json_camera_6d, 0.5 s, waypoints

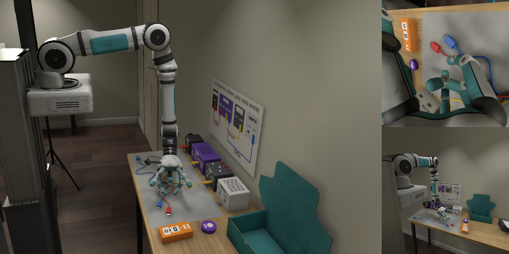R -84 264 1210, 3 95 -30, 49 25 83, 93, tips 0 -124 124, 17 -6 147, -12 -17 93, -11 15 146, -112 -36 130. Base. Camera 745, 5 -93 -37
{"arm": {"position": [-0.084, 0.264, 1.210], "rotation": [-0.871, 0.172, 0.460, 0.491, 0.250, 0.835], "gripper": 0.093, "thumb": [0.000, -0.124, 0.124], "index": [0.017, -0.006, 0.147], "middle": [-0.012, -0.017, 0.093], "ring": [-0.011, 0.015, 0.146], "little": [-0.112, -0.036, 0.130]}, "base": [0.000, 0.000, 0.000]}

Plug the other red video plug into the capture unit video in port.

{"arm": {"position": [-0.085, 0.303, 1.152], "rotation": [-0.855, 0.163, 0.492, 0.518, 0.262, 0.814], "gripper": 0.093, "thumb": [0.000, -0.125, 0.123], "index": [0.017, -0.006, 0.146], "middle": [-0.012, -0.017, 0.093], "ring": [-0.011, 0.015, 0.146], "little": [-0.112, -0.036, 0.130]}, "base": [0.000, 0.000, 0.000]}
